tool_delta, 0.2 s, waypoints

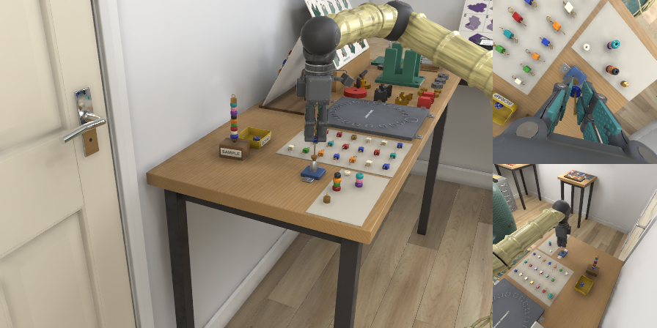R 163 453 1120, 0 100 0, -7 0 -100, 18. Base. Camera 569, 0 43 90, 100 1 0

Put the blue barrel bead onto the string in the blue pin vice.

R501500525500500500496 B500500500
